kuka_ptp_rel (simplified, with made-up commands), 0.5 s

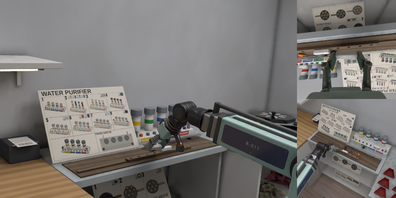R joints -5 98 15 15 -3 -57 9, 682 38 68, 65 0 -76, 5 100 4, 59. Torso joints 546. Base. Camera -327 943 495, 75 -64 -17, -64 -77 6

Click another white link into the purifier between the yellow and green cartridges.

PTP_REL {A1 5.69, A2 -1.70, A3 18.8, A4 18.8, A5 5.06, A6 10.02, A7 41.33}
GRIP(49.0)
